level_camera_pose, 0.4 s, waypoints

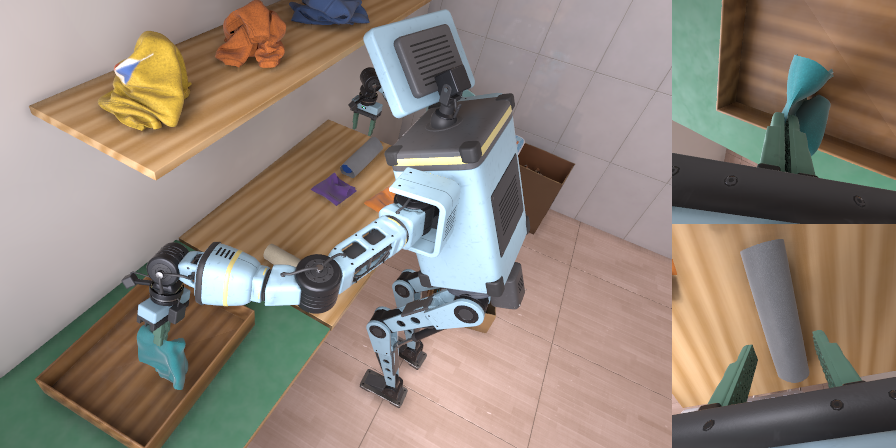R 207 985 1560, 0 100 0, -86 0 51, 59. L -303 956 569, -16 95 -28, 43 32 85, 2. Base. Camera 1149, 7 69 72, 99 -10 0
R552746640500600500414500551059 L424739392484595472543532585002 B500500500

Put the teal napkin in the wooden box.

R552746640499600501414499551059 L423740387483594472542533584005
